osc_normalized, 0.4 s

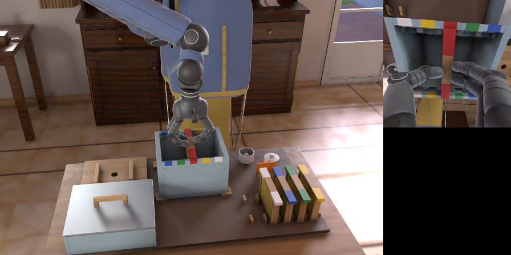R 737 -169 169, -4 -1 -100, 1 -100 1, 15, tips 0 -19 159, 15 18 160, -15 18 160. Base. Camera 1803 -281 893, -84 9 -53, 11 99 -1

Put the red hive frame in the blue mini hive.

[-0.008, -0.002, -0.088, 0.008, -0.050, 0.000, 1.00, 0.000, 0.000, 0.000, 0.000, 0.000, 0.000, 0.000, 0.000, 0.000, 0.000, 0.000, 0.000]
